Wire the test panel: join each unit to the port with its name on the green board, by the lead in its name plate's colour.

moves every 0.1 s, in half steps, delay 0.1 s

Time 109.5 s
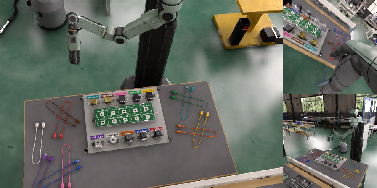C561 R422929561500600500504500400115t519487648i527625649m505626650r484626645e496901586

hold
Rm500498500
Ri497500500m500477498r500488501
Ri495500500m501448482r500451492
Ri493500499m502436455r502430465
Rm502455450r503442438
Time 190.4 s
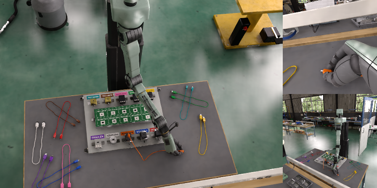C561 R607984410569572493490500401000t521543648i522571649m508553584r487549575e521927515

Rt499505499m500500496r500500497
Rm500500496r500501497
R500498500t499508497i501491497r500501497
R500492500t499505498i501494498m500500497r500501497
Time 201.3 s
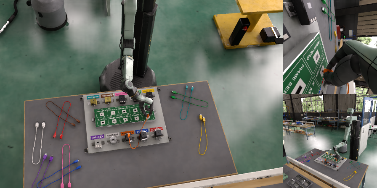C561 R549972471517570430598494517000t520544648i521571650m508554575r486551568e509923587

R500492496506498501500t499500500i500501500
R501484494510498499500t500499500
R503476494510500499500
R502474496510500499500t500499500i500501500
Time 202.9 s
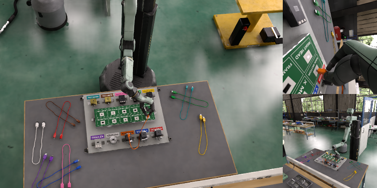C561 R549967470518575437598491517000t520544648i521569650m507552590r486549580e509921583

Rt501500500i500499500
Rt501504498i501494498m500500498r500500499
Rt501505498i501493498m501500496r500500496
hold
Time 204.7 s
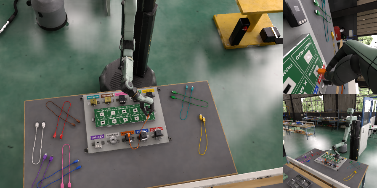C561 R549967470518575436598491518000t519546648i522566650m508552585r486549576e509921583

R498520500
R498522500502500500500
R496526498
R496520496
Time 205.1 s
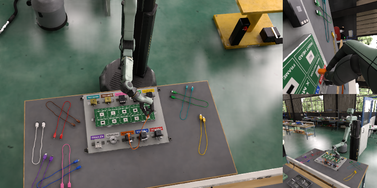C561 R549968470519575436598491518000t519547647i522567650m508552585r486549576e509921583

hold
hold
R496510496i501494499m500500501
R496502496t501498500i500499499m500500502r500500501
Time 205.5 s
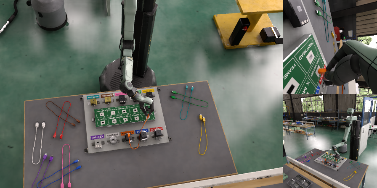C561 R549968470519575436598490518000t519547647i522568650m508552585r486549576e509921583

R498502496t501490501i499507500m500500503r500500503
Rt500485502i498512500r500500503
Rt500487501i498513500m500500502
hold
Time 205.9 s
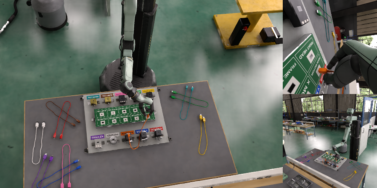C561 R549969470518575437598491518009t519536649i521577650m508553588r486549579e509921583

Ri499503500
hold
Ri500499500
Ri500499500
R500496502
R497492510
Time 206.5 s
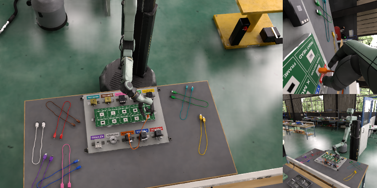C561 R549969470518575437598491517016t519532648i520581650m508552589r486549579e509921583

R496486520
R495478530
R493466531500500502500
R493452528500500504500
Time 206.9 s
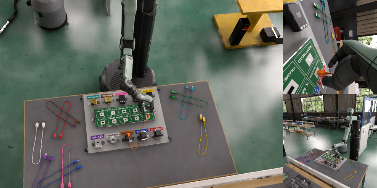C561 R548966473518575437598491518016t519531648i520581650m508552589r486549579e509923587

R498438518499500506500
R501424508499500510500
R502428502499500510500
R502448500499500506500
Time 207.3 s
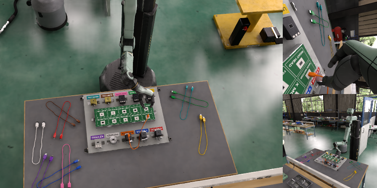C561 R547954478515575436598495517016t519531648i520581650m508552589r486549579e509924590

R502470500500498504500
R500488498
R500498500500500500500
R500500500
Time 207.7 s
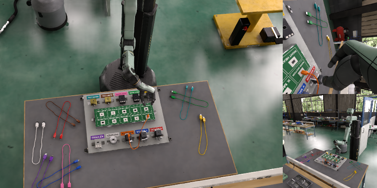C561 R547944478512576436598500518016t519531648i520581650m508552589r486549579e510923588

hold
B500500499
B500500495
B500500489
B500500483
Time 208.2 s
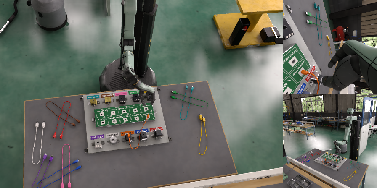C561 R546944478511576436598500517016t519531648i520581650m508552589r486549579e509923588

B500500478
R498500500 B500500473
B500500467
R498500500 B500500463
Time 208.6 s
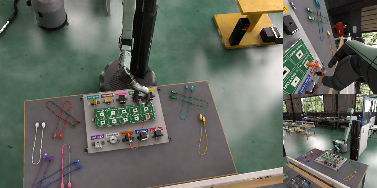C561 R536944477507576435599500511016t519531648i520581650m508552589r486549579e506923588

B500500458
B500500454
R498500500 B500500450
B500500447
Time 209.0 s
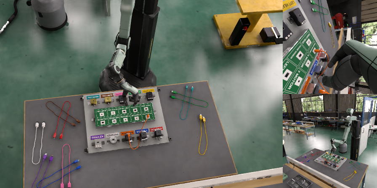C561 R514944476499576435600500498016t519531648i520581650m508552589r486549579e499923590

B500500443
B500500440
B500500437
B500500436
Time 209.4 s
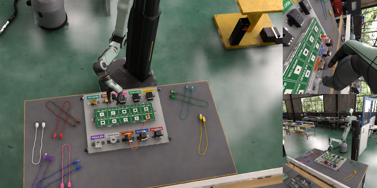C561 R485944478487576436598500481016t519531648i520581650m508552589r486549579e491923594

B500500434
B500500433
B500500432
B500500432
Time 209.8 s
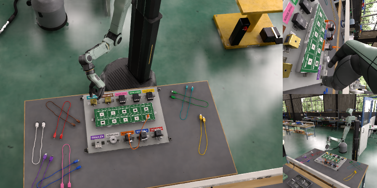C561 R457944487476576439593500463016t519531648i520581650m508552589r486549579e482923600

B500500432
B500500432
B500500433
B500500435
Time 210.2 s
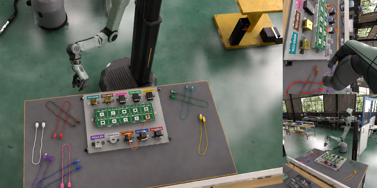C561 R422944505463576447582500442016t519531648i520581650m508552589r486549579e474923608

B500500438
B500500440
B500500443
B500500446
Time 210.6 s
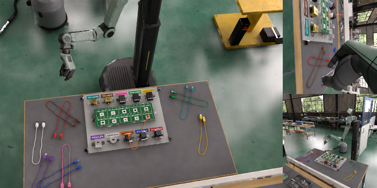C561 R398944526453576455569500428016t519531648i520581650m508552589r486549579e469923617

B500500449
B500500453
B500500457
B500500462
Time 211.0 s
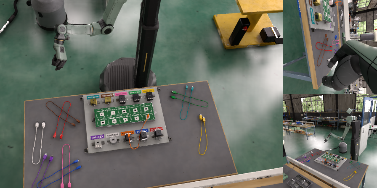C561 R381944547446576463556500417016t519531648i520581650m508552589r486549579e466923625

B500500467
B500500472
R501500498 B500500477
B500500482
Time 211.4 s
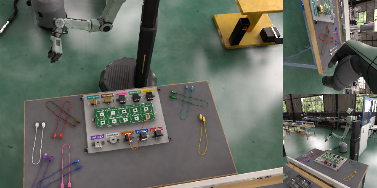C561 R372944562443576469547500412016t519531648i520581650m508552589r486549579e464923631

R503500499 B500500488
B500500494
B501500499
B505500505
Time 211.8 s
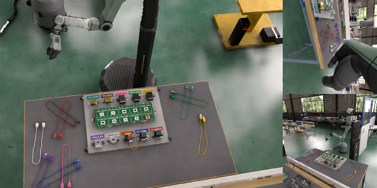C561 R369944568441576471544500410016t519531648i520581650m508552589r486549579e464923633

R498500499 B511500513
B517500520
B522501526
R499502497 B528501532
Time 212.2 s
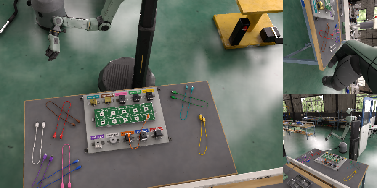C561 R367944563442576469547500412016t519531648i520581650m508552589r486549579e460923631

B533501536
B537502541
B542502548
B546502551
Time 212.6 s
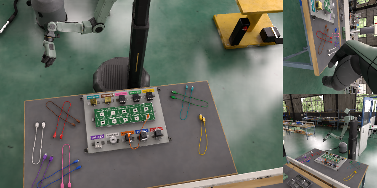C561 R363944547446576463557500418016t519531648i520581650m508552589r486549579e447923626

B549503555
R499500497 B552503560
B555503561
B557503563
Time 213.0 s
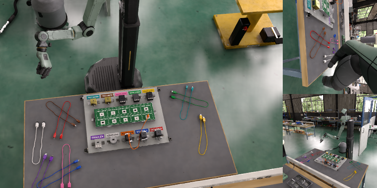C561 R360944522453576454570500429016t519531648i520581650m508552589r486549579e429923614

B558504566
B559504567
B559504565
B559504564
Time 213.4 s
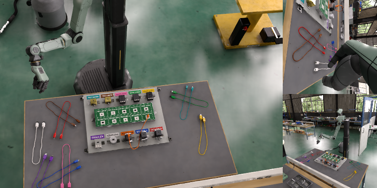C561 R361944492464576446583500444016t519531648i520581650m508552589r486549579e410923597

B557504564
B556504562
B554504559
B551503556
